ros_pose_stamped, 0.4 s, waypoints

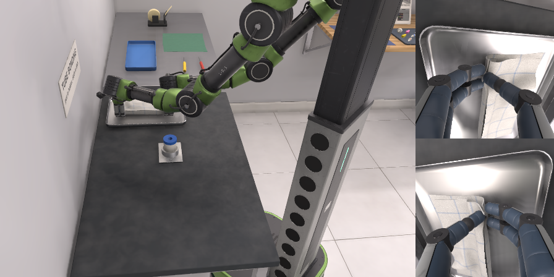R 571 119 33, 20 -18 -96, -71 64 -27, 0, tips 0 -8 143, 12 9 145, -12 9 145. L 709 272 33, 20 -18 -96, 71 -65 27, 0, tips 0 6 143, 12 -8 145, -12 -7 145. Base. Camera -428 1093 949, 49 -62 -61, -76 -65 5
right_pose: {position: {x: 0.5715, y: 0.1189, z: 0.0333}, orientation: {x: -0.403, y: 0.905, z: -0.125, w: 0.056}}
right_gripper: {position: 0.0003}
right_thumb: {thumb_x: 0.0000, thumb_y: -0.0085, thumb_z: 0.1430}
right_index: {index_x: 0.0115, index_y: 0.0085, index_z: 0.1446}
right_middle: {middle_x: -0.0115, middle_y: 0.0093, middle_z: 0.1448}
left_pose: {position: {x: 0.7091, y: 0.2719, z: 0.0332}, orientation: {x: 0.906, y: 0.402, z: 0.055, w: 0.124}}
left_gripper: {position: 0.0000}
left_thumb: {thumb_x: 0.0000, thumb_y: 0.0064, thumb_z: 0.1429}
left_index: {index_x: 0.0115, index_y: -0.0077, index_z: 0.1447}
left_middle: {middle_x: -0.0115, middle_y: -0.0073, middle_z: 0.1448}
base: {forward: 0.0000, left: 0.0000, turn_left: 0.000}

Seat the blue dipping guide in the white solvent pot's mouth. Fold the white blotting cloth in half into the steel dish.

right_pose: {position: {x: 0.5648, y: 0.1250, z: 0.0282}, orientation: {x: -0.402, y: 0.904, z: -0.133, w: 0.061}}
right_gripper: {position: 0.0181}
right_thumb: {thumb_x: 0.0000, thumb_y: -0.0207, thumb_z: 0.1452}
right_index: {index_x: 0.0115, index_y: 0.0196, index_z: 0.1466}
right_middle: {middle_x: -0.0115, middle_y: 0.0194, middle_z: 0.1468}
left_pose: {position: {x: 0.7027, y: 0.2777, z: 0.0281}, orientation: {x: 0.904, y: 0.401, z: 0.060, w: 0.136}}
left_gripper: {position: 0.0180}
left_thumb: {thumb_x: 0.0000, thumb_y: 0.0206, thumb_z: 0.1459}
left_index: {index_x: 0.0115, index_y: -0.0197, index_z: 0.1467}
left_middle: {middle_x: -0.0115, middle_y: -0.0194, middle_z: 0.1468}
